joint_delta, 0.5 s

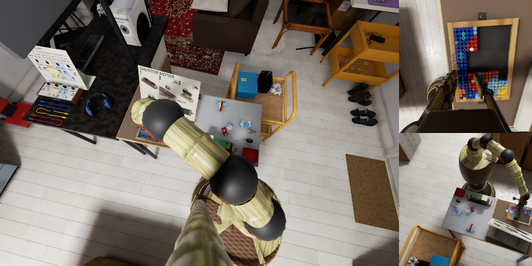R joints -72 44 31 70 0 34 -28, 234 628 50, 0 0 -100, 99 17 0, 45. Torso joints 339. Base. Camera 25 224 1003, 33 13 -93, 38 -92 1

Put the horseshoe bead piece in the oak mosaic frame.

R596411547603499440591500 B500500500
